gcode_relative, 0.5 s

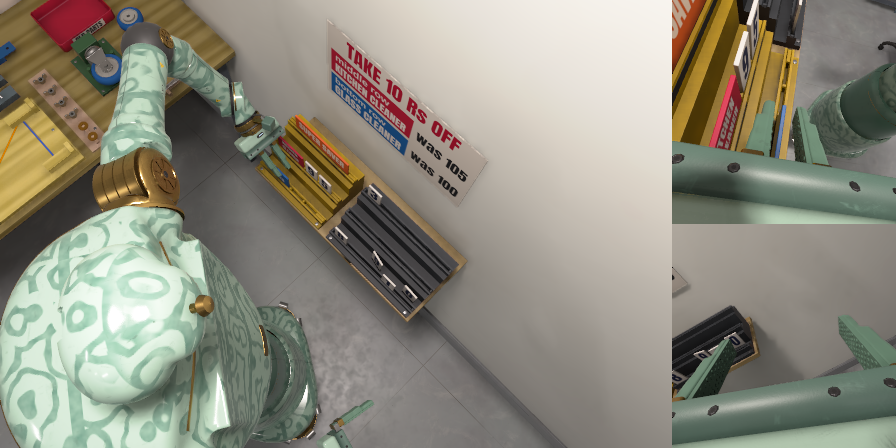R 326 -219 221, 90 32 -29, 28 -94 -18, 110. L 247 433 108, 37 -65 -66, -87 -50 0, 21. Base. Camera 250 -129 1373, 7 29 -95, 97 -23 0

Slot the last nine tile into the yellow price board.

T2 G91 G1 X58.1 Y-89.4 Z9.8 A6.1 B3.1 C-4.8 S20.8
